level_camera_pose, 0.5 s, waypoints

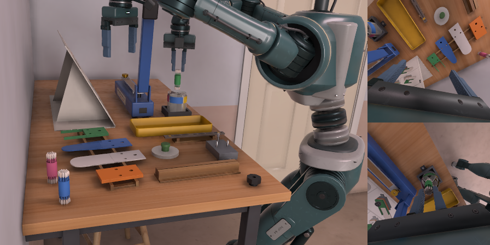R -3 264 1394, 1 100 1, 100 -1 -2, 22. L -172 172 1118, 0 100 0, -45 0 -89, 110. Base. Camera 438, 2 32 95, 100 -6 0
R499566598501600501600499498022 L457543529500600500455500411110 B500500500

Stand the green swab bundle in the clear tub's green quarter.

R500568599501600501600499498020 B501500500
